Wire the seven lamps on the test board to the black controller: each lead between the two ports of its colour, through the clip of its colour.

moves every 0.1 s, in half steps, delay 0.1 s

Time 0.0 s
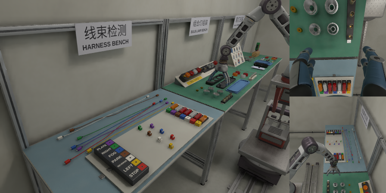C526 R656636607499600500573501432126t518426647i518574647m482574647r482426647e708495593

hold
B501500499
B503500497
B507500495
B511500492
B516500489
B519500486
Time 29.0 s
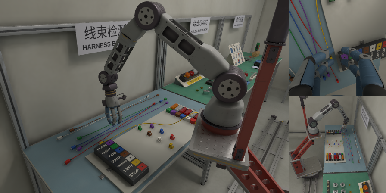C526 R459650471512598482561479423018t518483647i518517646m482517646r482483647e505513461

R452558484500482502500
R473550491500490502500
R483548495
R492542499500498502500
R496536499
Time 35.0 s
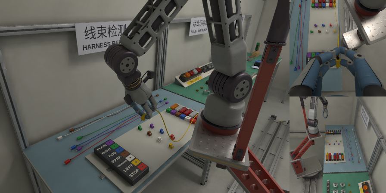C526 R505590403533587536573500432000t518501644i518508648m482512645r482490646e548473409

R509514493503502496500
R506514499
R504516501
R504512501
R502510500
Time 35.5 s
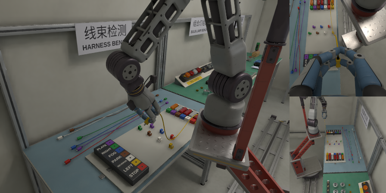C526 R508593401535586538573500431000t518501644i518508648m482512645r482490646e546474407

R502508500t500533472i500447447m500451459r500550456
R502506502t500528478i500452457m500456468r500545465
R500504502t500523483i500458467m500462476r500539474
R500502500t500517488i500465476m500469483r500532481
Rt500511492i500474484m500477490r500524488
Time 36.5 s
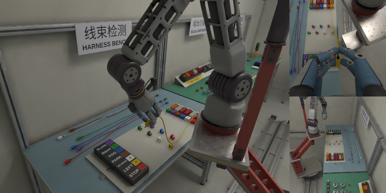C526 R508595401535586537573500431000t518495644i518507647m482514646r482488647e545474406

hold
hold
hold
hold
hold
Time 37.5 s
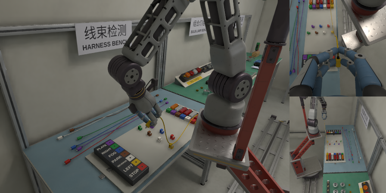C526 R509596401535586537573500431000t518495644i518507647m482514646r482488647e545474406

R505508497
R505508497
R503508496
R502508498
R500510500
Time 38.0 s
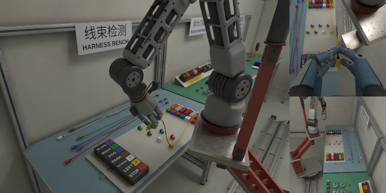C526 R510598400535586537573500431000t518495644i518507647m482514646r482488647e544475405

R495510505
R488508508
R486506512
R486506512
R486504510
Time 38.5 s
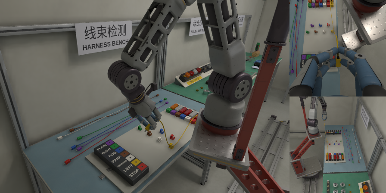C526 R508600401535586537573500431000t518495644i518507647m482514646r482488647e542476405

R486504510
R488508510
R488512510
R491516507
R493518505
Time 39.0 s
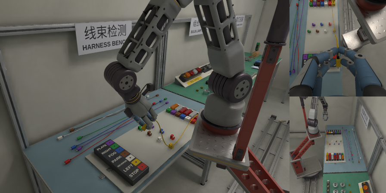C526 R504602404535586537573500431000t518495644i518507647m482514646r482488647e539477405

R495522505
R493524507
R495518505
hold
hold
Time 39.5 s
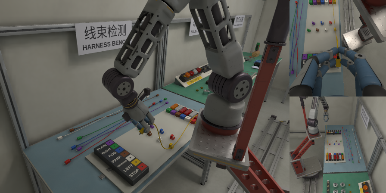C526 R503607405536586537573500431000t518495644i518507647m482514646r482488647e535480405

hold
R500500500
R496510499503500496500
R490528496510500491500
R481556493519498483500
R471584491527498474500
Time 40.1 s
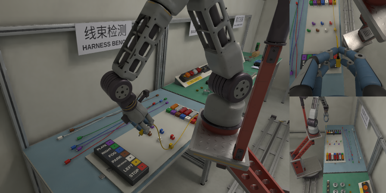C526 R502610405538584540573500431000t518495644i518507647m482514646r482488647e531483403

R460598497534500467500
R450596508539500464500
R450588520541500462500
R458580533541500462500
R473572538541500462500
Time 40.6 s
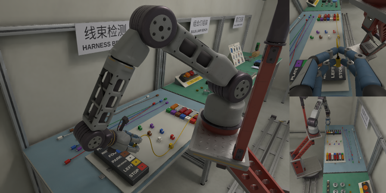C526 R492631407558554561573500431000t518495644i518507647m482514646r482488647e502518389

R496568534536498466500
R512562526532498469500
R517552521526498476500
R513544516519500483500
R512534512514500488500
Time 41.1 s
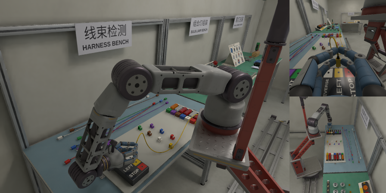C526 R491647415568515572573500431000t518495644i518507647m482514646r482488647e490555387

R509526508510500491500
R505514505
hold
R500500500
hold
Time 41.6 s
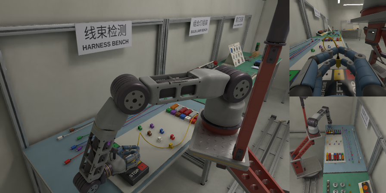C526 R493652417569505573573500431000t518495644i518507647m482514646r482488647e489565387

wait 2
R498508498
R499516496
R497522493
R497520493
R500516498
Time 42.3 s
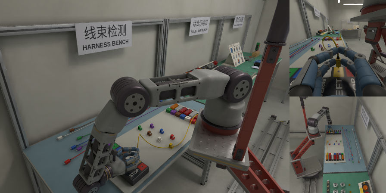C526 R492655416568505573573500431000t518495644i518507647m482514646r482488647e489568387

R502510500
R502508502
R502508502
R502508502
hold
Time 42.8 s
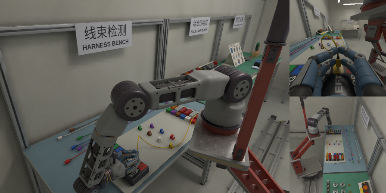C526 R493658416568505573573500431000t518495644i518507647m482514646r482488647e489571387

R500504500
R500504500
Rt500498500i500499499m500495499r500505498
Rt500492501i500506500m500497500r500502499
Rt500489501i500510501m500498500r500499500
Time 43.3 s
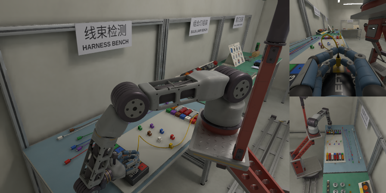C526 R493659416568505573573500431000t518494644i518507647m482515647r482488647e489572387

Ri500509501
Rt500497501i500504500m500497499
Rm500497499r500501499
R498500498t500502501i500499500m500497499
Rt500498500i500498499m500498499r500502499
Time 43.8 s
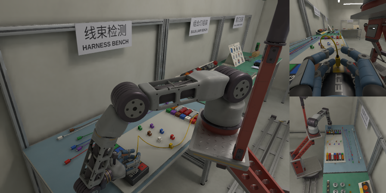C526 R493659416568505573573500431015t518484646i518516647m482514647r482486647e489572387

Rt500501500i500494499r500501499
Rt500503501m500499500r500501500
Rt500503500i500495500
Rt500504500i500496500r500501500
Rt500505500i500496500
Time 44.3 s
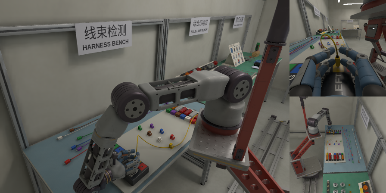C526 R492659416568505573573500431007t518487647i518510647m482514647r482486647e489572387

Ri500495500
Rt500504500
Rt500505500
Rt500505500i500495500
Rt500506499i500494499
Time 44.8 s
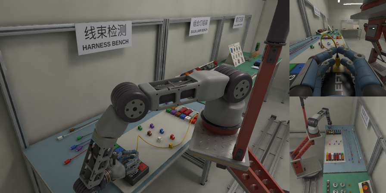C526 R492659416568505573573500431000t518492647i518506647m482514647r482486647e489572387

Rt500507499i500494499
Rt501508496i500489494m500490496r500510496
Rt501524485i500465476m500466480r500534481
Rt500537470i500449451m500449458r500550459
Rt500543462i500445438m500445446r500554447
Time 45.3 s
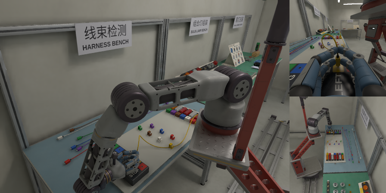C526 R492659416568505573573500431000t518495647i518505648m482512646r482488646e489572387

Rt500541463m500446447
Rt500540464
Rt500539465m500446448r500553448
Rt500539466
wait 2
R498504500
R498510500
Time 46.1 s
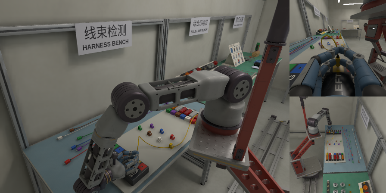C526 R492659416568505573573500431000t518498645i518506648m482511646r482489646e489572387

R498510500
R500508500r500553449
hold
hold
hold
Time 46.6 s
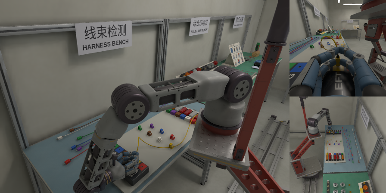C526 R492660416569505573573500431000t518498645i518506648m482511646r482489646e489573387

R498508500
R498512500
R500516500
R500518500
R500518500
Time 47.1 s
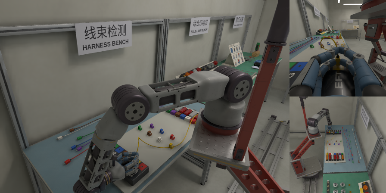C526 R492661415569504573573500431000t518498645i518506648m482511646r482489645e489575387

hold
hold
R500506500t500537468i500445441m500447450r500552451
R500502500t500525482i500457464m500458470r500541471
Rt500502497i500487490m500485493r500515493
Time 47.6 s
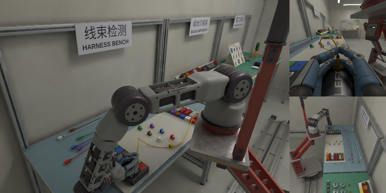C526 R492661415569504573573500431000t518498645i518506648m482511646r482489646e489575387

R498500500498500502500t500487502i500509499m500503501r500497501
R493494495493500507500t500487502i500510500m500504501r500495501
R486482487485500514500t500492502i500505501m500499500r500500501
R479460480478502523500t500496501i500505501m500501500r500498501
R479442482471508530500t500498500i500504500m500502500r500498500
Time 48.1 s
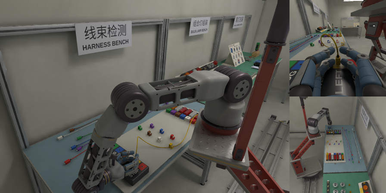C526 R491660414568511572573500431012t518485647i518513647m482515647r482485647e489570386

R486424502466516535500m500503500
R498414522465524537500
R508406538469532537500
R513408545473534538500
R516412551476536536500
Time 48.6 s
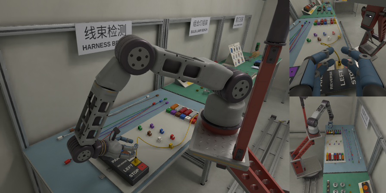C526 R489642416569550553561500421017t518483647i518516647m482517647r482483647e493531397

R519420556480538537500
R522432565484542534500
R526444571488544533500
R527458580491546529500
R530468584496548526500
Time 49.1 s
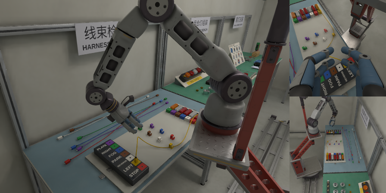C526 R494624430560578519530500405018t518483647i518517647m482517647r482483647e510498422

R531482591498552522500
R533492593501554520500
R534500597501554518500
R536504599503552517500
R536506599506552515500
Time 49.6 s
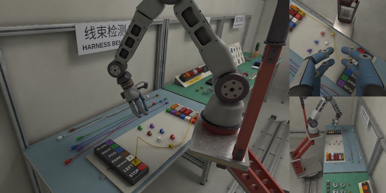C526 R502619453545589492484500401018t518483647i518517647m482517647r482483647e525486444

R534506597508554514500
R536506597508554514500
R536506597508554512500
R536506597510554512500
R535508595512554510500
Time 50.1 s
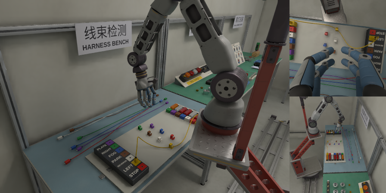C526 R511621478526594480440500420018t518483647i518517647m482517647r482483647e537483462

R537506595514554511500
R535506595515554509500
R534508597515554507500
R534510597515554505500
R536512599515554505500
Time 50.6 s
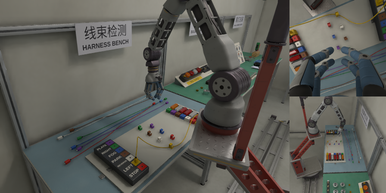C526 R519623504508598482409500458018t518483647i518517647m482517647r482483647e548483475

R538516602516554503500
R539524608516554501500
R538530610514554498500
R539538614512554498500
R541546618512552498500
